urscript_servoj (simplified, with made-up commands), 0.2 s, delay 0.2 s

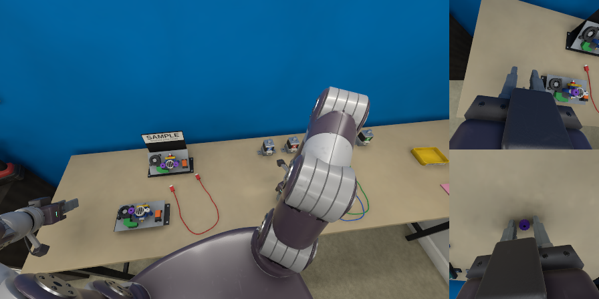R joints 48 18 48 111 -2 3 126, 232 -378 15, -1 0 -100, -16 99 0, 37. L joints 42 2 54 95 79 34 -126, 430 361 152, 60 -19 -78, -26 -97 4, 29. Torso joints 782. Base. Camera 11 -28 771, 57 -22 -79, -37 -93 0
right: servoj([0.8309, 0.3197, 0.8452, 1.9303, -0.0400, 0.0523, 2.1931])
right: rq_move(155)
left: servoj([0.7408, 0.0343, 0.9370, 1.6586, 1.3768, 0.5927, -2.2069])
left: rq_move(175)
set_torso([0.782])
set_base([0.000, 0.000, 0.0000])

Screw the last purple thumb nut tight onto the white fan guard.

right: servoj([0.8289, 0.3194, 0.8444, 1.9284, -0.0426, 0.0561, 2.1978])
right: rq_move(255)
set_base([0.000, 0.000, -0.0002])
